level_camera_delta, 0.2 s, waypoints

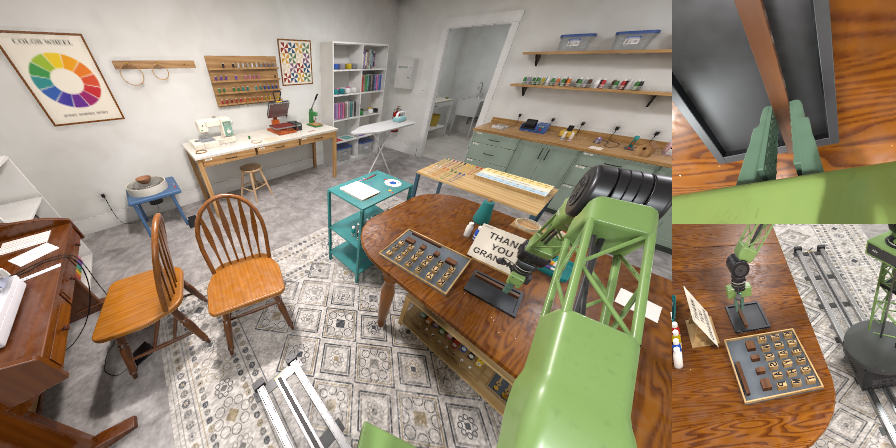R 779 858 650, -2 100 2, 70 0 72, 15. Base. Camera 878, 0 59 81, 100 0 0

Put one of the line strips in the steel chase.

R503510498500501500486 B500500500
